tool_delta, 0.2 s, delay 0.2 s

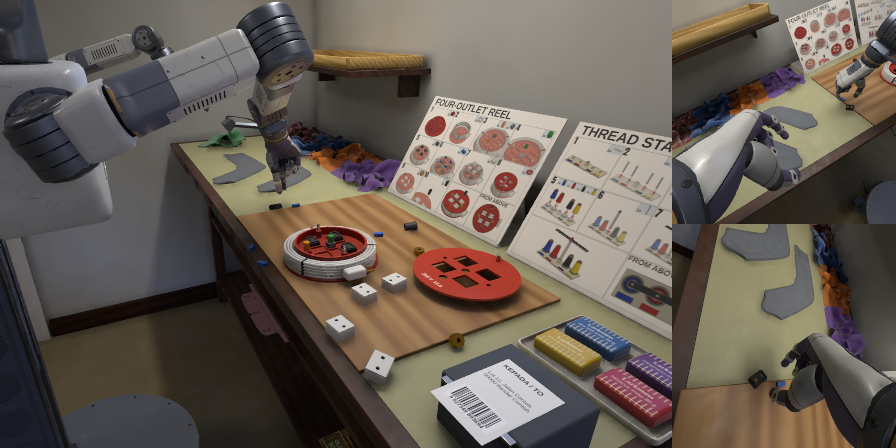R -140 362 1094, 10 98 -17, 9 16 98, 23, tips 15 21 125, 15 73 126, 6 43 74, -10 41 66, -22 39 60. L -403 195 1304, 11 93 -36, -95 -2 -32, 27, tips 15 -14 124, 21 -77 125, 6 -34 76, -9 -32 67, -20 -34 61. Base. Camera 1225, 0 39 92, 100 0 0

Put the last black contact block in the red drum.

R494496505502505536501t500500500i500500500m500500500r500500500l500501500 L500500500500500500499t500500500i500500500m500500500r500500501l501500501 B500500500
